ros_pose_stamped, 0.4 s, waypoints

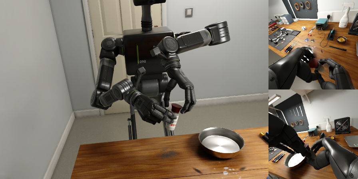R 642 6 121, 18 82 -54, 97 -5 24, 26, tips 20 25 124, 24 67 125, 5 64 125, -10 43 56, -22 42 51. L 632 24 155, 22 -33 -92, -67 -74 10, 50, tips 15 -14 124, 21 -79 125, 4 -79 125, -13 -79 122, -28 -82 110. Camera 1306 -130 518, -92 2 -39, 5 100 -8
right_pose: {position: {x: 0.6416, y: 0.0057, z: 0.1214}, orientation: {x: -0.596, y: -0.646, z: -0.412, w: 0.241}}
right_gripper: {position: 0.0257}
right_thumb: {thumb_x: 0.0201, thumb_y: 0.0251, thumb_z: 0.1241}
right_index: {index_x: 0.0237, index_y: 0.0673, index_z: 0.1255}
right_middle: {middle_x: 0.0054, middle_y: 0.0645, middle_z: 0.1247}
right_ring: {ring_x: -0.0103, ring_y: 0.0427, ring_z: 0.0556}
right_little: {little_x: -0.0220, little_y: 0.0420, little_z: 0.0509}
left_pose: {position: {x: 0.6317, y: 0.0239, z: 0.1552}, orientation: {x: 0.917, y: -0.345, z: 0.165, w: 0.116}}
left_gripper: {position: 0.0498}
left_thumb: {thumb_x: 0.0146, thumb_y: -0.0145, thumb_z: 0.1238}
left_index: {index_x: 0.0210, index_y: -0.0793, index_z: 0.1253}
left_middle: {middle_x: 0.0043, middle_y: -0.0793, middle_z: 0.1252}
left_ring: {ring_x: -0.0129, ring_y: -0.0789, ring_z: 0.1218}
left_little: {little_x: -0.0280, little_y: -0.0817, little_z: 0.1095}

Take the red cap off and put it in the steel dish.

right_pose: {position: {x: 0.6416, y: 0.0058, z: 0.1214}, orientation: {x: -0.596, y: -0.646, z: -0.411, w: 0.241}}
right_gripper: {position: 0.0111}
right_thumb: {thumb_x: 0.0183, thumb_y: 0.0591, thumb_z: 0.1101}
right_index: {index_x: 0.0218, index_y: 0.0496, index_z: 0.1195}
right_middle: {middle_x: 0.0049, middle_y: 0.0509, middle_z: 0.1190}
right_ring: {ring_x: -0.0104, ring_y: 0.0430, ring_z: 0.0552}
right_little: {little_x: -0.0215, little_y: 0.0419, little_z: 0.0509}
left_pose: {position: {x: 0.6290, y: 0.0244, z: 0.1551}, orientation: {x: 0.672, y: -0.713, z: 0.198, w: 0.035}}
left_gripper: {position: 0.0463}
left_thumb: {thumb_x: 0.0146, thumb_y: -0.0174, thumb_z: 0.1248}
left_index: {index_x: 0.0210, index_y: -0.0762, index_z: 0.1254}
left_middle: {middle_x: 0.0043, middle_y: -0.0759, middle_z: 0.1252}
left_ring: {ring_x: -0.0129, ring_y: -0.0749, ring_z: 0.1218}
left_little: {little_x: -0.0270, little_y: -0.0797, little_z: 0.1095}
